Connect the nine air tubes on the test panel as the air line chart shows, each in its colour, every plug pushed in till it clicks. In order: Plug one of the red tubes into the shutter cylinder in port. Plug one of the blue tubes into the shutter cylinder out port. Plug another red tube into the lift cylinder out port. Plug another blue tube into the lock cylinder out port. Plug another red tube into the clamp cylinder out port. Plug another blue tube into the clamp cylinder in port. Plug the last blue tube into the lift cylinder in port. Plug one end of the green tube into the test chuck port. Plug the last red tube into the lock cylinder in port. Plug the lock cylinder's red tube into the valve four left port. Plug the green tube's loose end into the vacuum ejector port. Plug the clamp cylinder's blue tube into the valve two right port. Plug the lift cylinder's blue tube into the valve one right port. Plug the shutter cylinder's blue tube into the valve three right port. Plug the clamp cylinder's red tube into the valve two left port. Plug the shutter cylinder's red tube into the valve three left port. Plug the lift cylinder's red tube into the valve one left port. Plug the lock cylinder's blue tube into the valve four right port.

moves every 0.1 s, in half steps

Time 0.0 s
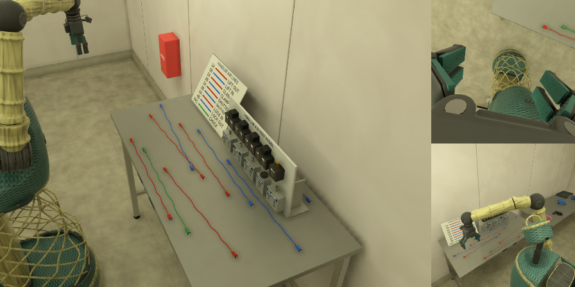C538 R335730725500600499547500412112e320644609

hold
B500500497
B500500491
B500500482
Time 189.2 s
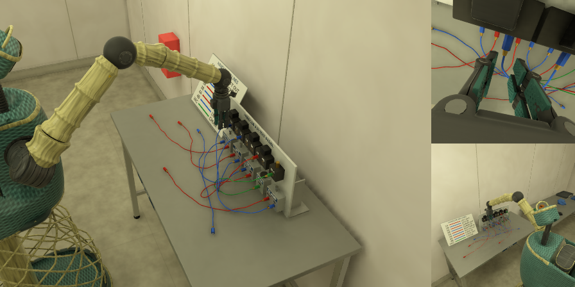C538 R504788656500600500540500408029e414673600

R450458421500544500500
R459478408500554500500
R472502404501558502500
R486520402501560502500
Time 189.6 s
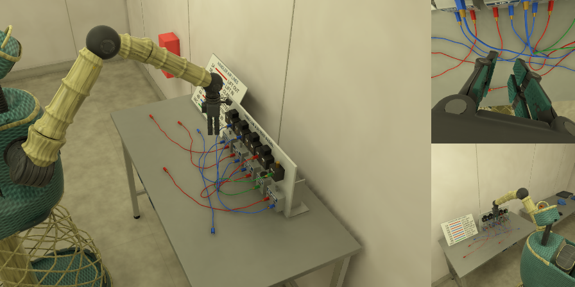C538 R495783635501600501498501400029e403661594

R493530397499562503500
R497534396498560501500
R499536398500560500500
R500536399500560500500
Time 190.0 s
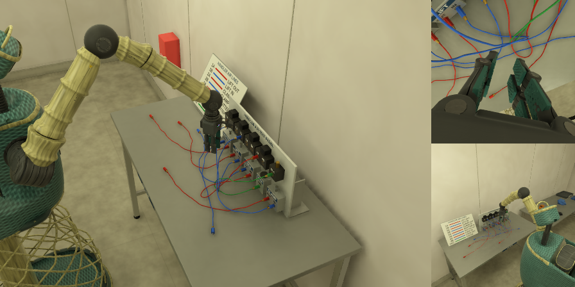C538 R495791612500600501453501412029e402659592

R501538397498560501500
R501538397498558501500
R500538399498558501500
R499538398500560500500
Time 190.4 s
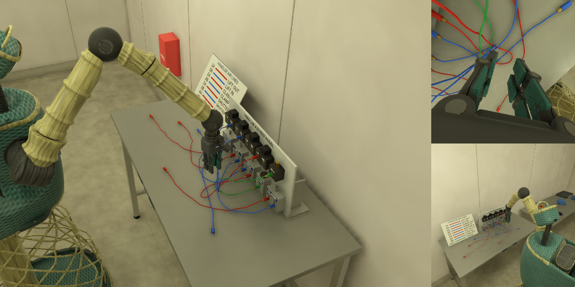C538 R495798593500600500423500436029e405661590

R501538397500560500500
R501538397498558501500
R499544398498556501500
R500554399499552498500
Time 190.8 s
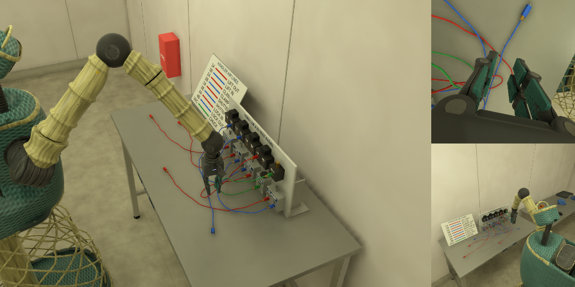C538 R495809567500600501402500481029e412664586

R500562408499542498500
R501568424498526501500
R502566445498512501500
R500560460
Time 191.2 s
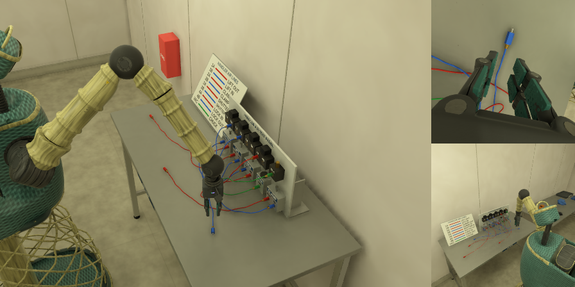C538 R496823552500600500400500498029e423671579

R497548471
R498534480
R498520488
hold
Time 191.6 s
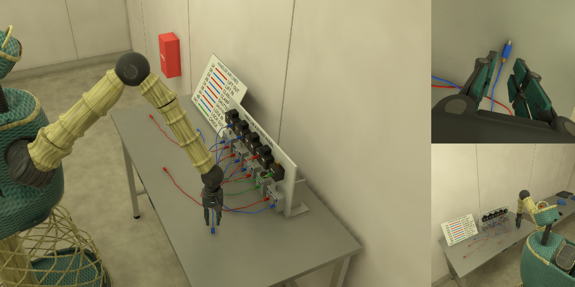C538 R496830548500600500400500498029e429676575

hold
hold
hold
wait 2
R503500501
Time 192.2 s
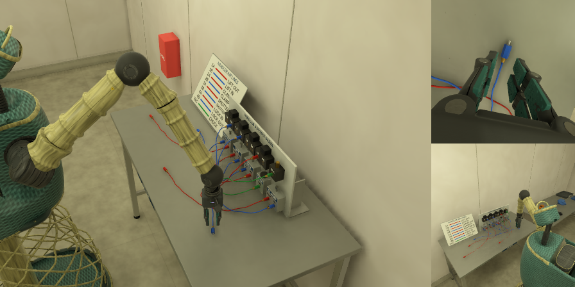C538 R496830548500600500400500498029e429676575

hold
hold
hold
R498512501500502500500
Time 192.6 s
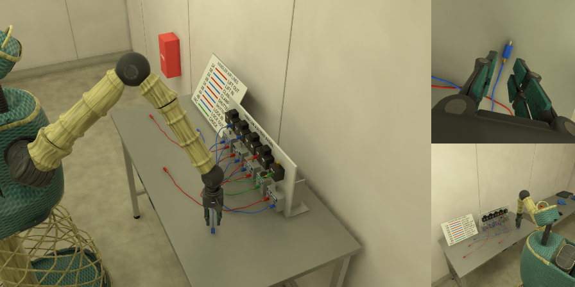C538 R496830548500600500400500498029e429676575

R498526501
R498536501
R498536501500502500500
R498528501
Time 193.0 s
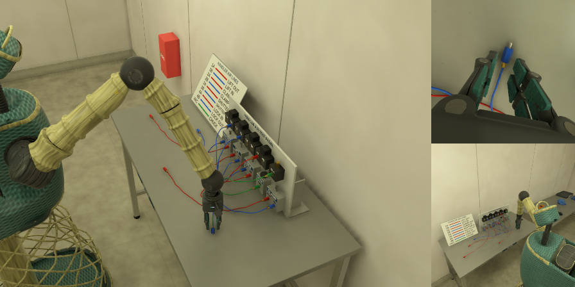C538 R496837548500600500400500499029e433680574

R498518501
R498508501
hold
hold
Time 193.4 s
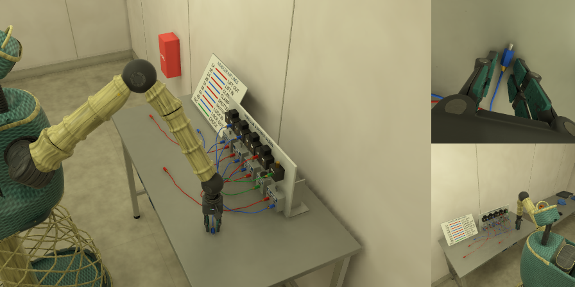C538 R496840548500600500400500499029e434682574

hold
R501500502500500500471
hold
hold
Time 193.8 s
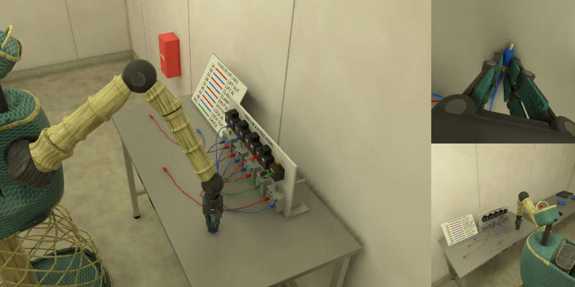C538 R496840548500600500400500499014e434682574

R498498501
R499484504500498500500
R501460510500494500500
R504440520500480500500
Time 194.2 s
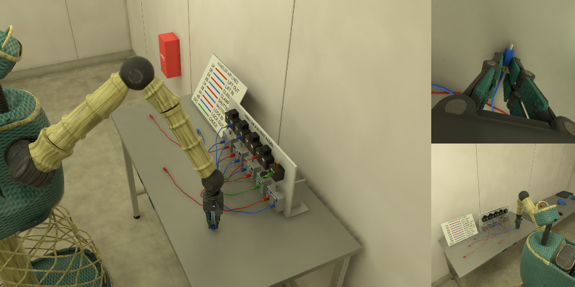C538 R496834550500600500400500495013e432679575

R506430532500460500500
R508426539500444500500
R508430539500438500500
R508432539500438500500
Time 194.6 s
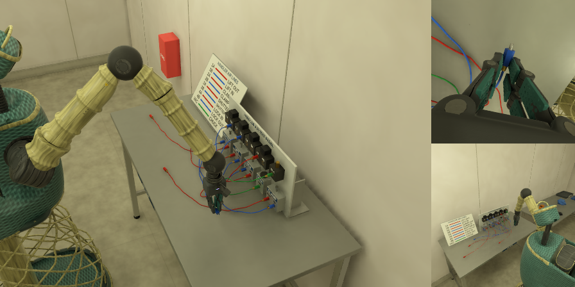C538 R498819558500600500411500455013e424669573

R509432541500436500500e465464490
R509434543500436500500e467468489
R511436547500438500500e474470483
R514440550498438501500e477474480
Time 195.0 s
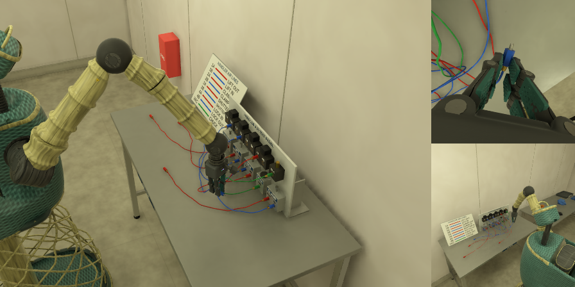C538 R500804568501600500441500419014e416662571

R513446555500438500500e483480480
R514450558500438500500e485484479
R515450560500438500500e490486480
R515450562500438500500
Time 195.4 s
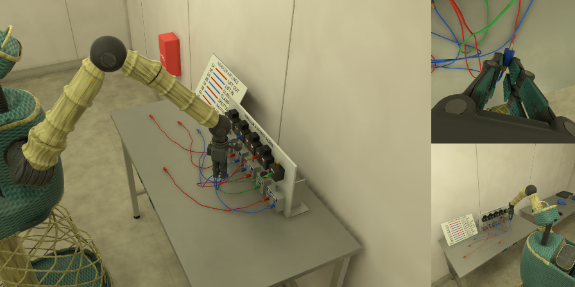C538 R503794580501600500485500401014e413658567

R515452562500438500500
R525464568501440502500
R540478575501446502500
R551498574500458500500
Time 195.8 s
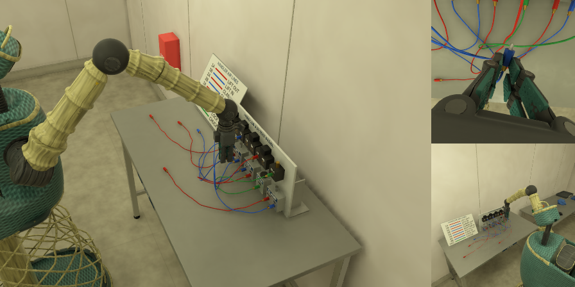C538 R509787593500600500524500403014e415659565

R554516565502472499500
R548522552502484499500
R542520541501490497500
R531516532499492498500
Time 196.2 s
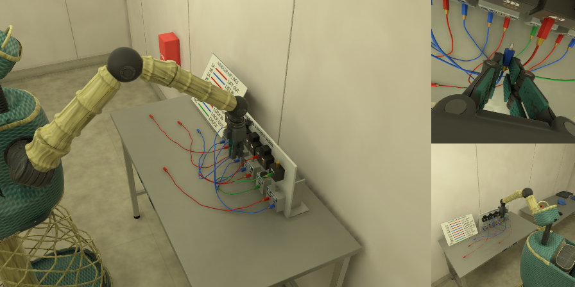C538 R519791605500600500539500408014e424669569

R520510523
R512506513502498499500
R506502505502498499500
hold
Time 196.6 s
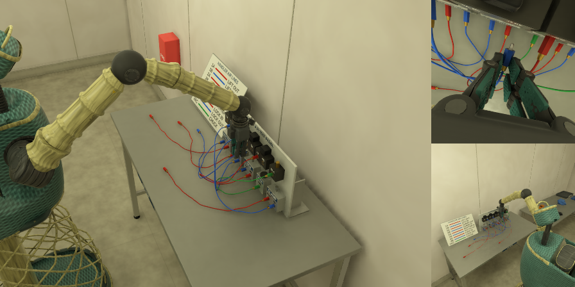C538 R523792609500600500542500409014e427672571

hold
hold
R503500510
R512500517500498500500
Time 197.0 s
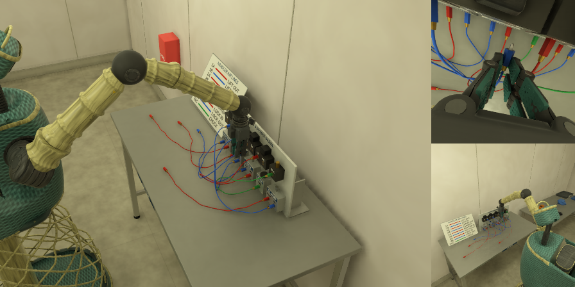C538 R523792609500600500542500409014e427672571

R516502518
R517500514
R514500510
R513498507499500498500
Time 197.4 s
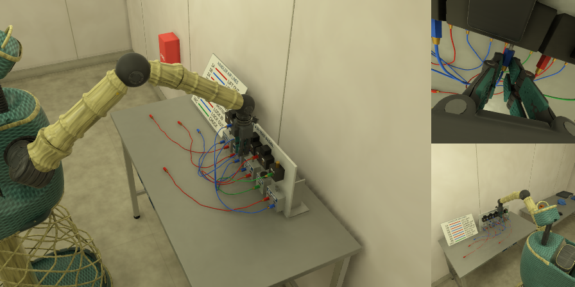C538 R527793612500600500542500409014e429676573

R510498505
R510498505
R510498505
R512498505
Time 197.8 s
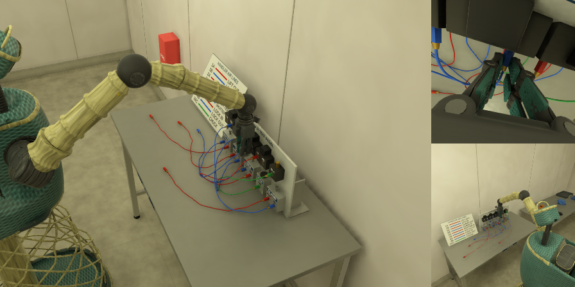C538 R528793613499600500543500410014e430677574

R513498507
R515498508
R513498507
hold
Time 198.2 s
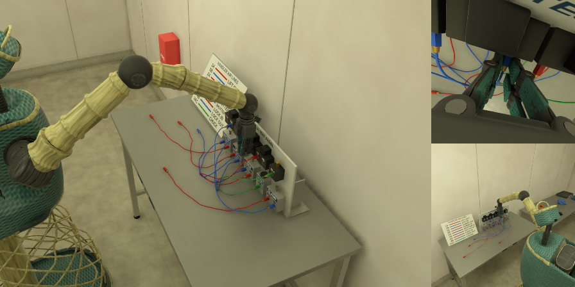C538 R529793614499600499542500409014e431679575

R505498503
R497498499
hold
R496498499
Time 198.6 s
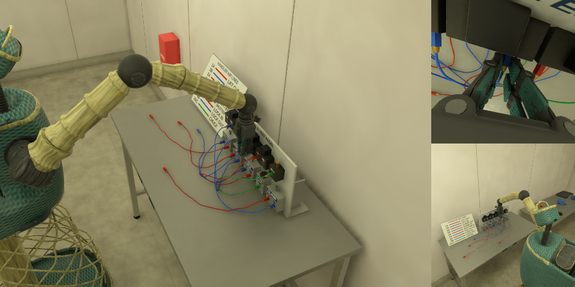C538 R529793614500600500542500409014e431677574

hold
hold
R498498501
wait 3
R498498501500500500515
hold
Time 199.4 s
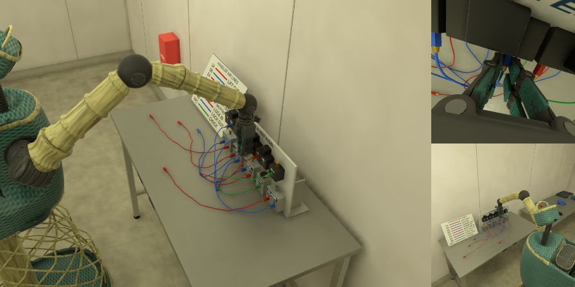C538 R529793614500600500542500409017e431677574

hold
hold
R495492497
R481472491
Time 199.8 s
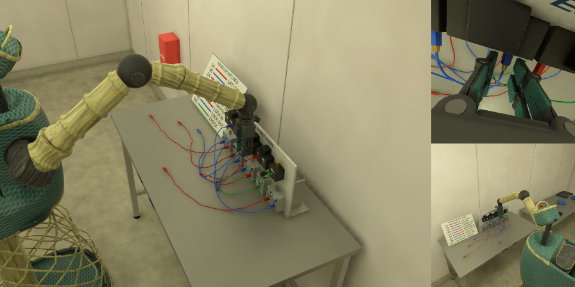C538 R529793613500600500542500409029e430677574

R459454490500492500500
R427448494500472500500
R404460501500454500500
R401488510500444500500
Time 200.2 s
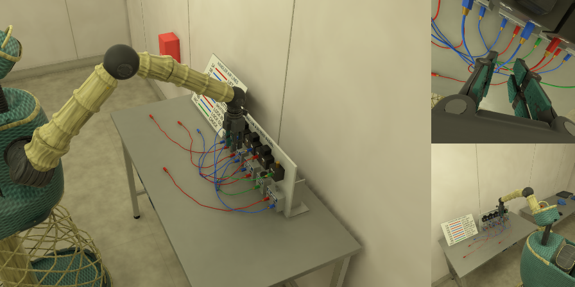C538 R515783612501600500559500419029e420664568

R405518517499440503500
R410542522499438503500
R414552525499438503500
R412558526498438501500
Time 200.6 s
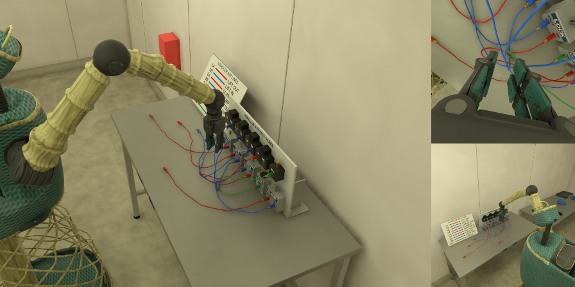C538 R495790616500600500589499454029e416659562

R412560526500440500500
R414560527501440502500
R414562527501438502500
R414562525501438502500
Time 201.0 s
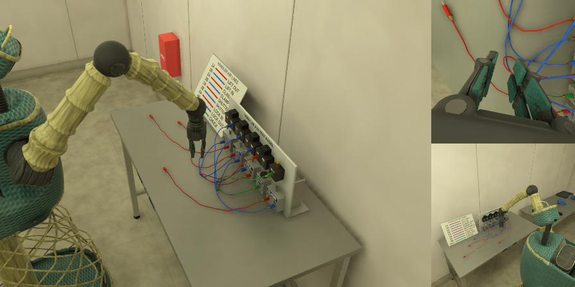C538 R476804622501600500600499499029e417660561

R412562526500440500500
R412562528500440500500
R412562528501444502500
R418560526501456502500
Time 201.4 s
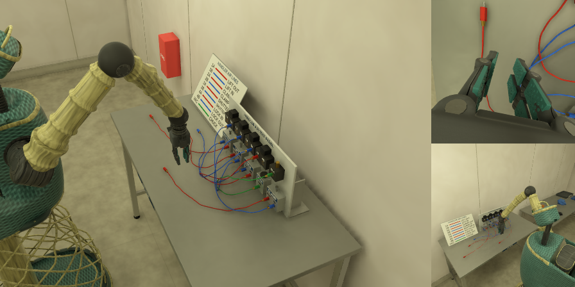C538 R457817627501600500591500542029e419663566

R427556521500470500500
R441546519500486500500
R454534514
R469524510
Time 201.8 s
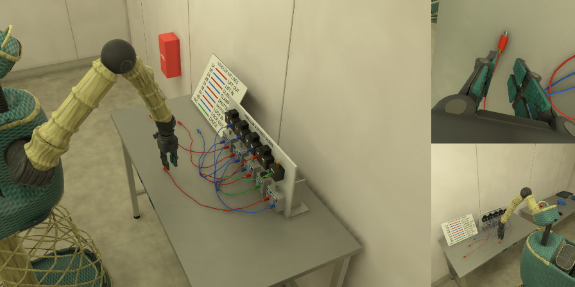C538 R443828631501600499584500555029e418665577

R480516504
hold
hold
hold
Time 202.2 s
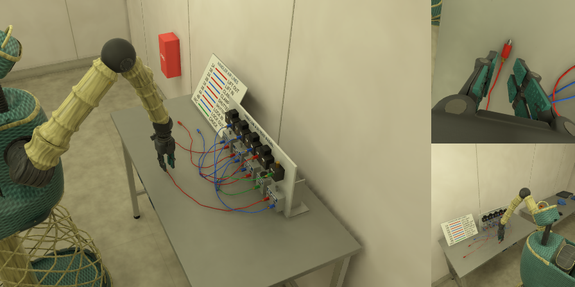C538 R441830632500600500584500554029e418666580

R500500500
R499506503
R499516503
R500528500
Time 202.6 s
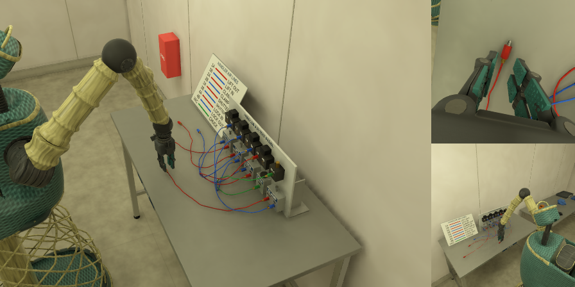C538 R441831632500600500584500554029e418667581

R499536498500502500500
R499534498500504500500
R498526501
R498516501
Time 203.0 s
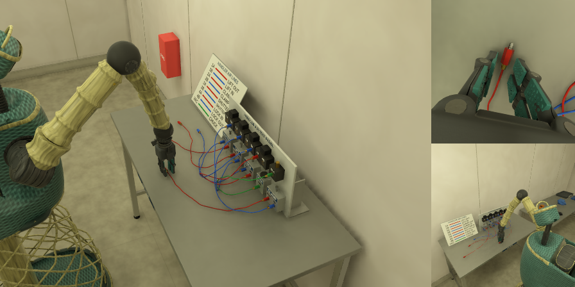C538 R441839632500600500585500553029e420671586

hold
hold
hold
R500500500500500500471
